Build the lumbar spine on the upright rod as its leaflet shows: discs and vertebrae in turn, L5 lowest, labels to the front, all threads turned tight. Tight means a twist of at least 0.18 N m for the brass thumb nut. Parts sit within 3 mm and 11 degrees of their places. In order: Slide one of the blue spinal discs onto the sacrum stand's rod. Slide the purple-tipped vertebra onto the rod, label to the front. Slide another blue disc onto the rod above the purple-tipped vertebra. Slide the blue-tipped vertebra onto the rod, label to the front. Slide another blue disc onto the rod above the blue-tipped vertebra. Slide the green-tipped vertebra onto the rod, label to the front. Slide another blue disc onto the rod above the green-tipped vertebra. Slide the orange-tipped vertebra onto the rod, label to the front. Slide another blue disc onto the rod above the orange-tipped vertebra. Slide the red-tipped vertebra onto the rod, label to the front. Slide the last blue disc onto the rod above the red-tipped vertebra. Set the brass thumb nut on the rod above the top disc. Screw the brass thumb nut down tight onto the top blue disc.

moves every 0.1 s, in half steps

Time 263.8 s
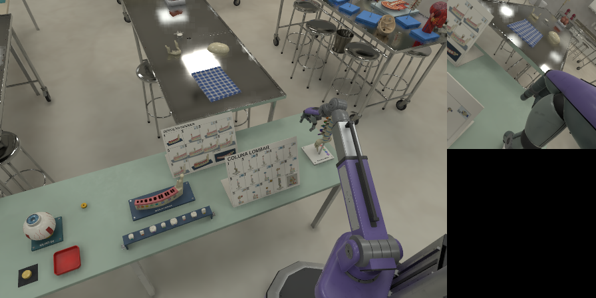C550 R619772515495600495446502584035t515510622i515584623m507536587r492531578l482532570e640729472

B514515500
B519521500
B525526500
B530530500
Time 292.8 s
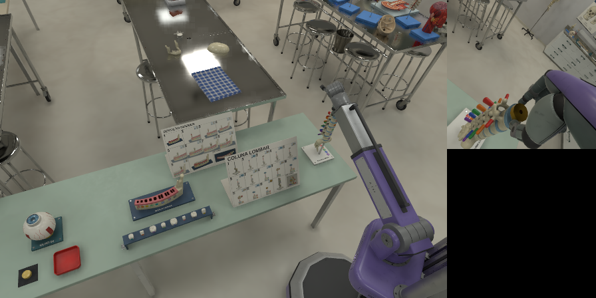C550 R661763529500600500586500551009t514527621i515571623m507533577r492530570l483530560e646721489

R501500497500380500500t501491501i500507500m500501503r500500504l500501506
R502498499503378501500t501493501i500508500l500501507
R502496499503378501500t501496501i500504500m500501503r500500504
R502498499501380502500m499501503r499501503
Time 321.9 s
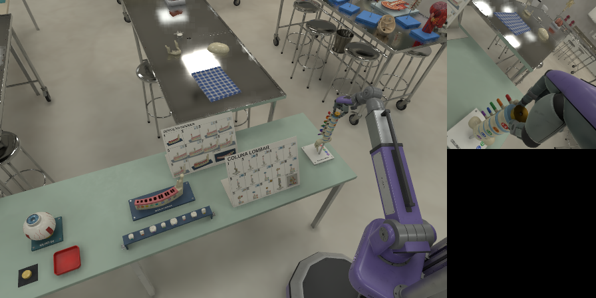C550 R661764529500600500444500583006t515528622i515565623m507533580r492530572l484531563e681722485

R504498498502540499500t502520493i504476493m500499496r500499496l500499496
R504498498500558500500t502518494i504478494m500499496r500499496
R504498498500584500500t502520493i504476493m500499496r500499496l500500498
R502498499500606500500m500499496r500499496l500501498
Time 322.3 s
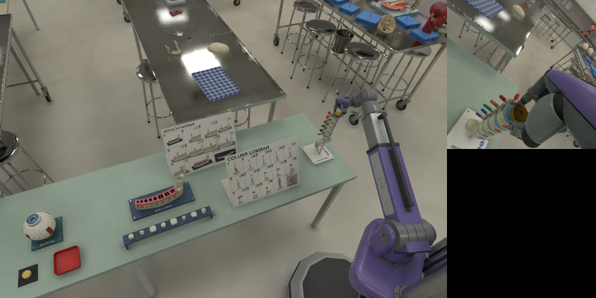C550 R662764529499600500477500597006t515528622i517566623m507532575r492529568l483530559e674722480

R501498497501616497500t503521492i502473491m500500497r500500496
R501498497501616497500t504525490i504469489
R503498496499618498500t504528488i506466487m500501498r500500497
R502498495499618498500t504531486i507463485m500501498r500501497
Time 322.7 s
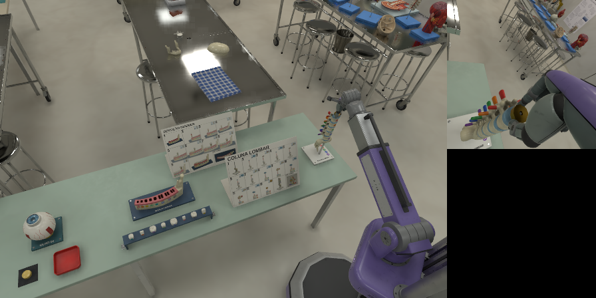C550 R662764530499600500549500587005t515528621i516565623m507532572r492528565l483531557e657722480

R500498496499618498500t504532485i506462484
R500498496499616498500
R500498496499614498500t506531486i505464485
R499498494499588498500t511529487i504467487
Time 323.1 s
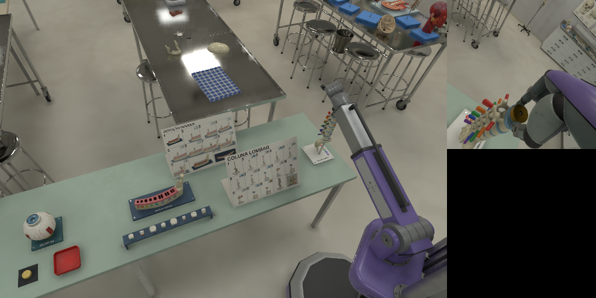C550 R662764530499600501595500530006t509528621i518565623m507533570r492529564l483531557e644721494

Rt513526490i503471490
R497498495497516499500t516521493i502477493m500500499
Rt516518494i501481495
Rt512511497i500487497m500499498r500499498l500500498
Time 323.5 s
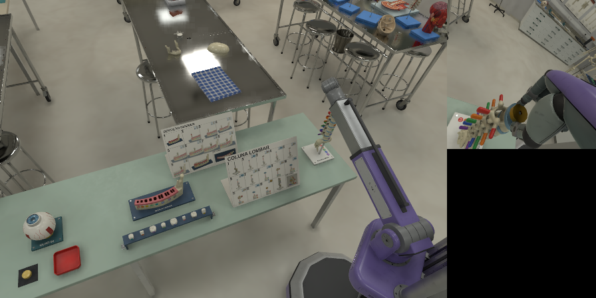C550 R662764529500600500600500510007t512527622i517566623m507533570r492529564l483531557e642721500

R498500496500500500500t504506499i499493499m500499499l500500499
R496500497500498500500t498502500i501498500m500500501r500500499
R496500497500496500500t496500500i502500500r500501501l500500501
R496500497500496500500i501500500
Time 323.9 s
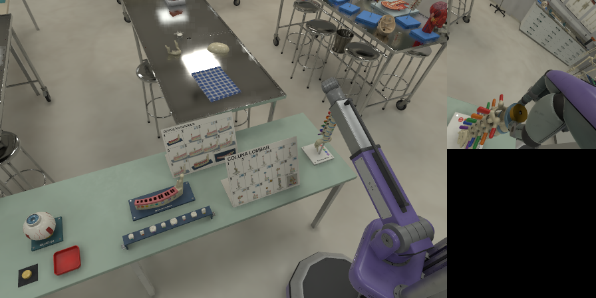C550 R662764529500600501599500510008t514526622i516567623m507532569r493528563l483531555e642721499

R498500496500486500500t497499499i501500500
R501500497500462500500t498498500
R501500497500432500500t499495500i500502500
R501498497500406500500t501493500i499506500m500501506r499500503l501499504
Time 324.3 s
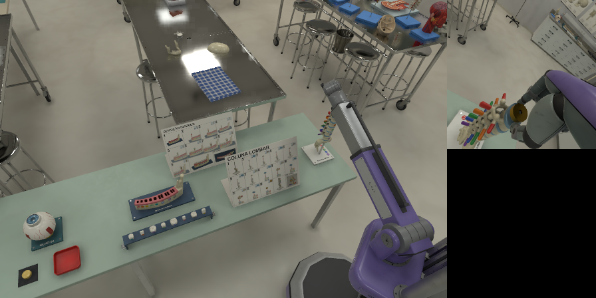C550 R662764529500600500595500533011t511525622i517569623m507532570r493529564l482531556e644721494

R499498498500392500500t504492500i499509500m500502510r499501506l500500509
R502498499500386500500t504497500i499508499m500501507l500499509
R502500499500384500500t503500500i499503499m500500507l500501509
R502498499501384502500t501502500i499498499m500501506r500500506l500501505
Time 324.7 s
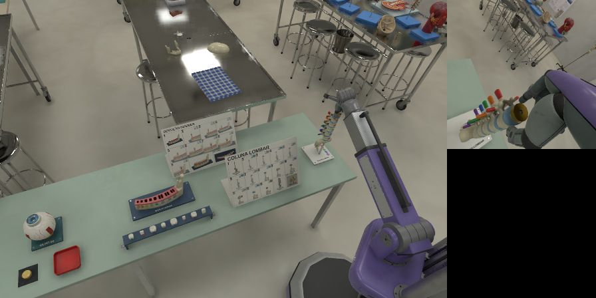C550 R662764529501600499549501587022t514519622i516577623m507534579r492530571l482530564e657722481

R502498499501384502500l500502505
R504496498502384504500i500498500r500500505l500502504
R502498499502384504500m499501503r499501503
R502498499502384504500m499501502l501501502
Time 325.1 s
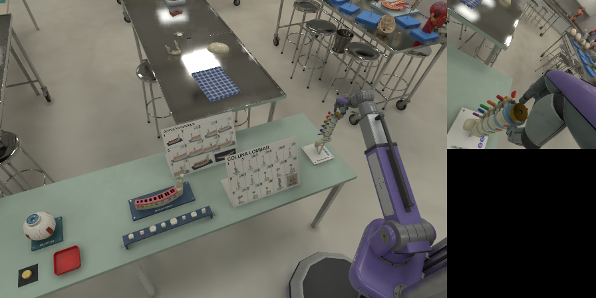C550 R662764529501600499476501597019t515520622i515575623m507535584r492530577l481532569e674722480

R502498499501382502500m499501502
R503498501501382502500m500501501
R503498501499396503500m500501501
R501498502499434503500l500500501
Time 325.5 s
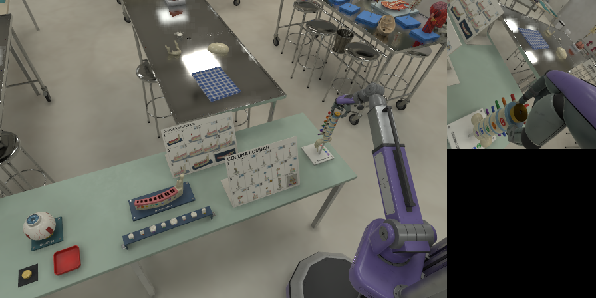C550 R662764529501600501417500555020t515520622i515575623m506536586r491531578l482532570e686722493

hold
R501498497
R501498497
Ri500501500
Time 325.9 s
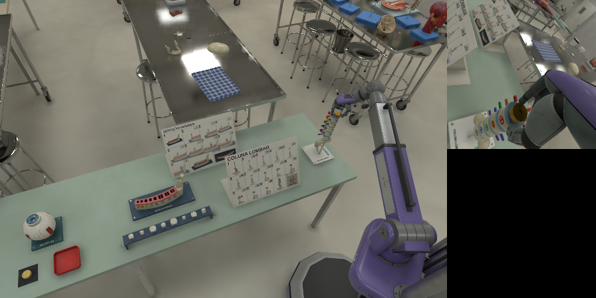C550 R662764529500600501411500545020t515520622i515575623m506536587r491531578l481532571e688721496

R500496500t501504500i500497500
R502494499500504500500
R502492499t500505500
Rt500504500i500497500
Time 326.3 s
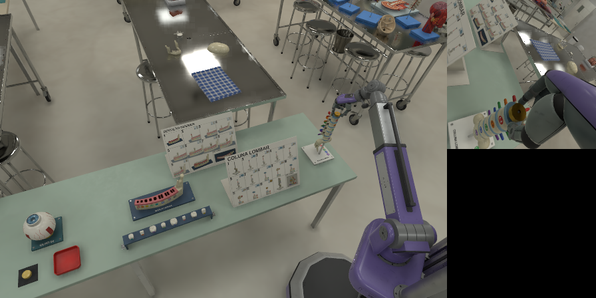C550 R662763529500600501411500546014t515524622i516572623m506536587r491531578l481532571e688721496

Rt500504500i500497500
Rt500504500i500497500
Rt500504500i500496500
Rt500504500i500501500
Rt501511497i501488498m500500499r500500499l501500499
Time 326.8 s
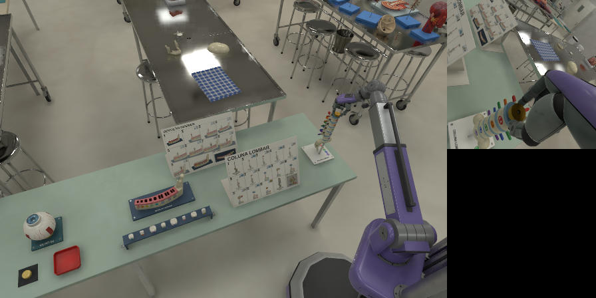C550 R662763529500600500411500546009t515528622i516570623m506536586r491531578l481532570e688721496

Rt503527488i504470491m500499496r500499496l502500497
Rt506540477i508455480m500498496l502499496
Rt506541475i509455478m500498496r500499496
R502498499500512500500t507543475i509455478m501498496r500499496l502499496
R500498500500532500500t507542475m501498496r500499496l502500496
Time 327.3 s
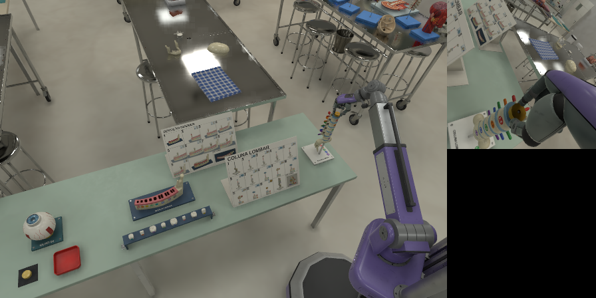C550 R662763529500600500413500550005t514530621i516567623m507534581r491530574l483531565e688721495

R499498498500550500500m500499496r500499496l502500496
R499498498500562500500m500499496r500499496l501500496
R500498500500568500500i508454477m500499496r500499496l501499496
R502498499502570499500m500499496r500499496
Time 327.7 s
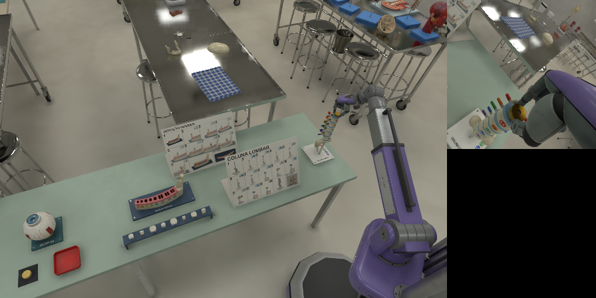C550 R662763529500600500440500580004t512530621i516567623m507533576r492529569l484530560e684721487

R502498499502572499500t510542475m500499496r500499496l500500497
R502498499502572499500m500499496r500500496
R502498499500572500500
R502498499500570500500t511542475m500500497r500500497
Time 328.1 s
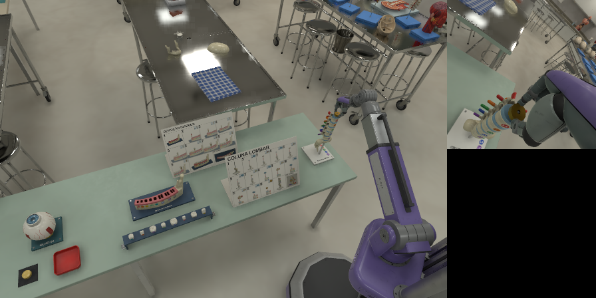C550 R662763529500600500483500599003t512531621i516567623m507531572r492528566l483531557e675722479

R500498500499558498500
R497498499501542497500
R497498499499528498500
R497498499500524500500t513542474i508456478m500501499r500501498
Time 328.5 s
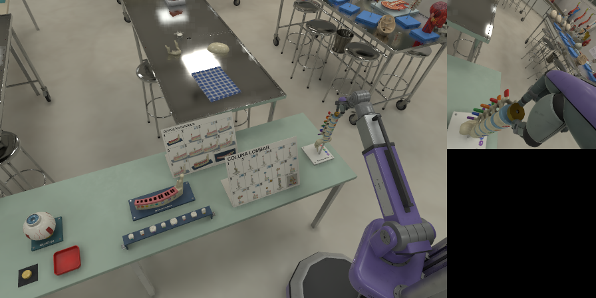C550 R663763529500600500510500599003t511531621i517566623m507532571r492528565l483531557e668722478

R497498499500522500500
R497498499500524500500
R497498499500518500500
hold
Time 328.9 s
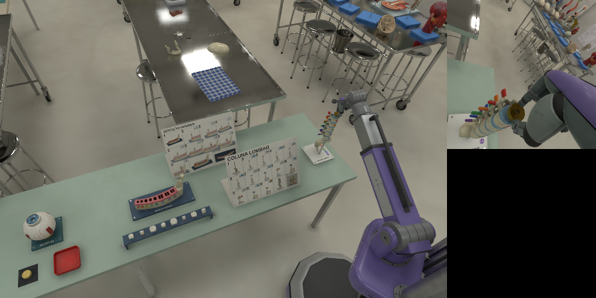C550 R663763529500600501523499597004t511531621i516566623m507533570r492529565l483531557e664722478

Rt515542474i509456479r500500498
hold
hold
R498498501498514501500
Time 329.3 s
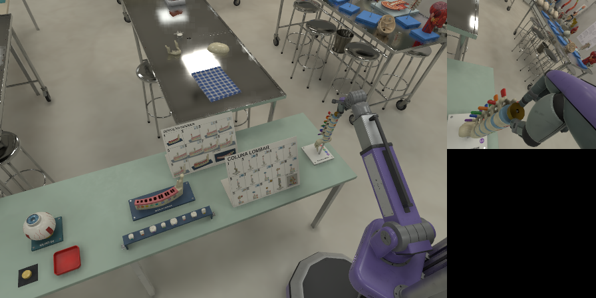C550 R663763529500600501523499597004t513530621i515567623m507533570r492528564l483531557e664722477

R498498501498526501500
R496498502500522500500
R496498502500510500500
hold
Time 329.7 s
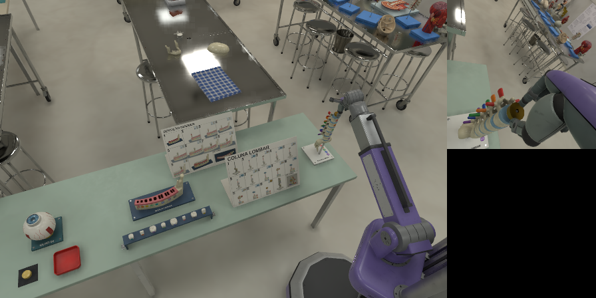C550 R663763529500600501535499594004t514530621i515566623m507533570r492528564l483531557e661722478

hold
R498498501500514500500
R498498501500526500500
R496498502500522500500
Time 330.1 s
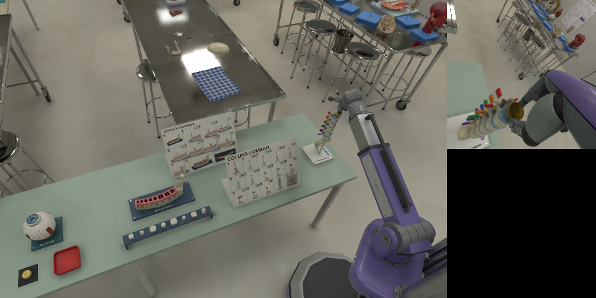C550 R663763529500600501544499590004t515530621i515566623m507533570r492528564l483531557e660722478

hold
R496500502498502501500
hold
hold
R500500500500500500500
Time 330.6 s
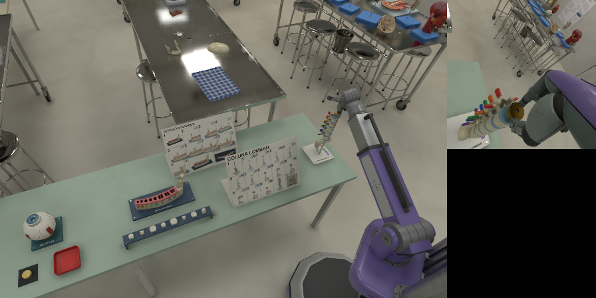C550 R663763529500600501546499589004t515530621i515566623m507533570r492528564l483531557e658722479

hold
hold
hold
R500500500500500500500
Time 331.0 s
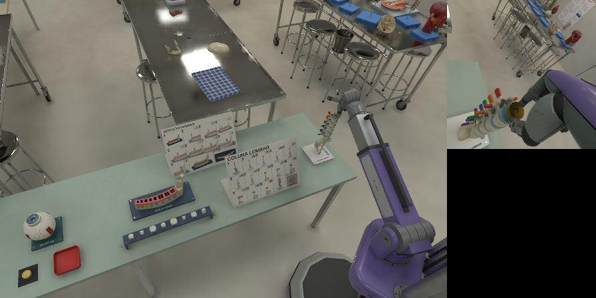C550 R663763528501600501546499589004t516531621i515567623m507533570r492528564l483531557e658722479

hold
hold
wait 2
Rt505523490i504476493r500500499
Rt499500500i500501500r500500499
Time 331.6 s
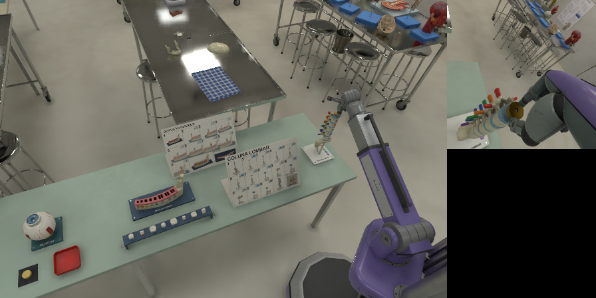C550 R663763528501600501546498589004t516530621i515567623m507533570r492528564l483531557e659722478

Rt500499500r499500500
Ri500501500r499500500
Rt501500499r500500499
Ri500501500r500500499
Rt501497499i500505500m500500501r501500500l500500501
Rt501490500i500510500m500502505r500500503l500500502
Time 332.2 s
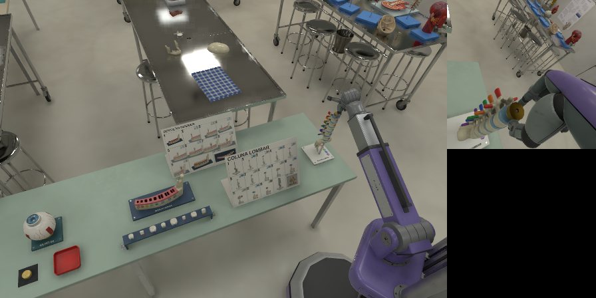C550 R663763529501600501546499589009t516527621i515570623m507533570r492528565l483531557e658722479

Rt500490500i500508500m500501510r499502509l500501508
Rt499494501i500504500m499502512l500500506
Rt499500501i500499500m500501507r499501505l500501509
Rm500502505r500501503l500501505
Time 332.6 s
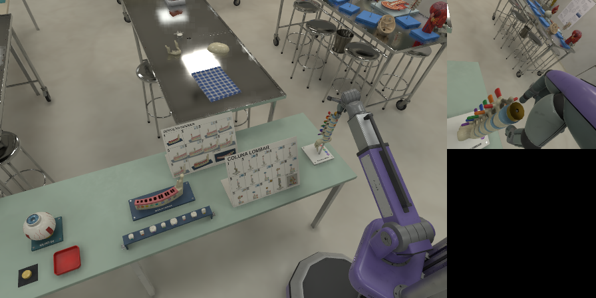C550 R663763529501600501546499589022t516519622i515577623m506534581r491530573l482531564e658722479

Ri500497500m500501503r500501503l500502506
Rr500501503l500501505
Rm499501503r500501502l500501502
R500496500t500497500i500503500r500500501l500500502
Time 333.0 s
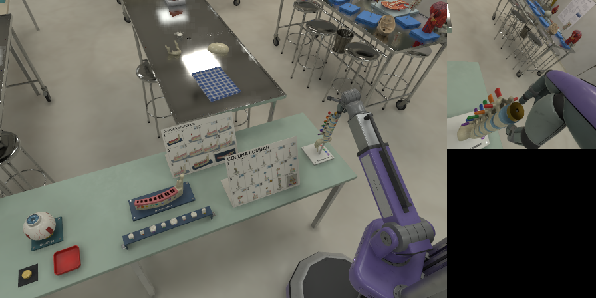C550 R663763529501600501546499589020t515520622i515575623m506535584r491531578l482532569e658722479

R498492501t500494500i500506500m500501502
R498482501498500501500t500491500i500510500
R497466499t500492500m500500501
R501448497
